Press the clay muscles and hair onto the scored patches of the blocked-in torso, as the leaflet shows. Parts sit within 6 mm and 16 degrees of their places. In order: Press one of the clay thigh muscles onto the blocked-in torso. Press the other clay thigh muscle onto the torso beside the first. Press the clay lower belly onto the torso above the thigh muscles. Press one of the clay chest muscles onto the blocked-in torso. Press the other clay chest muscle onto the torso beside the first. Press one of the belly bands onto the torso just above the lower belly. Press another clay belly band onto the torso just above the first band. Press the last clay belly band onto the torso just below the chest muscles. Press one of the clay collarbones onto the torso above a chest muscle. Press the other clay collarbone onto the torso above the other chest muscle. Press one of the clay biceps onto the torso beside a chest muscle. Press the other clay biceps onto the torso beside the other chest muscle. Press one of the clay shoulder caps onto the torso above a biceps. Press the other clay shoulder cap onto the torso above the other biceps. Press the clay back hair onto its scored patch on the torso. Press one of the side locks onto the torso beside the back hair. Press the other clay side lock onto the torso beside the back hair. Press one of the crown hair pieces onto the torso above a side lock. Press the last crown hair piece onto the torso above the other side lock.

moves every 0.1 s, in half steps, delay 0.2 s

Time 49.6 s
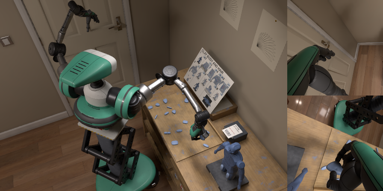C547 R559844471557581514419558495013t517527607i517565608m507545563r490543556l478542551e514779543 L388750646499600500454499411096t515512623i521394624m504394625r487393622l472396602e327768610

R541542399523490438500
R539562412521500437500
R536574421519510437500
R535584433514520441500
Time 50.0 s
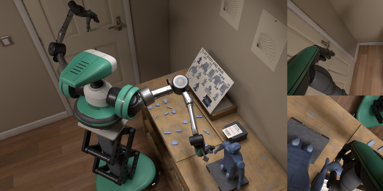C547 R569848450580549534449586497013t517527607i517565608m507545563r490543556l478542551e527774518 L388750646499600500454499411096t515512623i521394624m504394625r487393622l472396602e327768610

R536590444506526445500
R532586464494526457500
R529574481486524469500
R534550500484518483500
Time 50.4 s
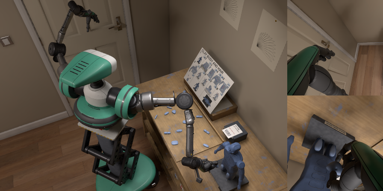C547 R576864436596511525487599508013t517527607i517565608m507545563r490543556l478542551e531778490 L388750646499600500454499411096t515512623i521394624m504394625r487393622l472396602e327768610

R539528510488512492500
R528510512
hold
R501500502t500504498i501494498
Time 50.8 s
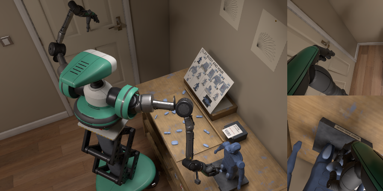C547 R583873435599501514500600500013t517527607i517565608m507545563r490543556l478542551e530781482 L388750646499600500454499411096t515512623i521394624m504394625r487393622l472396602e327768610

Rt500502498i501496498
R504500501t500501499i501496499m500500501r500499501l500499501
R521494506503502497500m500500502r500499502l500499502
R538490513506502495500m500499503
R539492516504502495500
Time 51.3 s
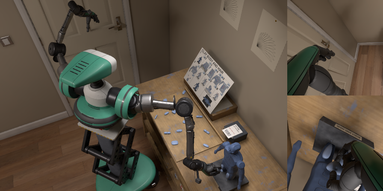C547 R584873435599501514499600500013t518527607i518565608m507545563r490543557l478542551e530781482 L388750646499600500454499411096t515512623i521394624m504394625r487393622l472396602e327768610

R528496511
R520498508
R519500506
R513500504t499502498
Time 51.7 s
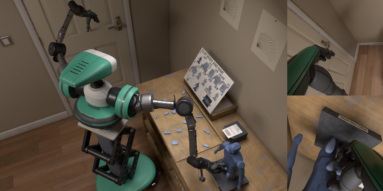C547 R591871438599498512502600502013t518526607i518565608m507544566r490542558l478541553e530780483 L388750646499600500454499411096t515512623i521394624m504394625r487393622l472396602e327768610

R510498503
Rt500503498i501495498m500501499
Rm500501498r500500499l501500499
Rt500503499i500495499l500500499
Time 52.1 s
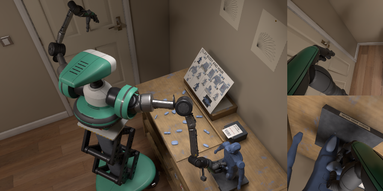C547 R592871438599498512502600502013t518526606i518565608m507544566r490542558l478541553e530780483 L388750646499600500454499411096t515512623i521394624m504394625r487393622l472396602e327768610

R506500502t500501500i500498500m500499500
R504500501t500499500i500500501m500499502r500500501l500500501
R502500501t500498500i500501500r500500501l500500501
Rt500497500i500502500m500500501
Rt499497500i499503500
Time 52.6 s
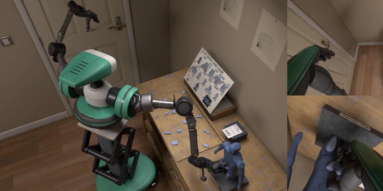C547 R592871438599498512502600502014t518526606i518566608m507544566r490542558l478541553e531780484 L388750646499600500454499411096t515512623i521394624m504394625r487393622l472396602e327768610

Rt499496500i499505500
Rt499496500i499506500
Ri500505501
hold
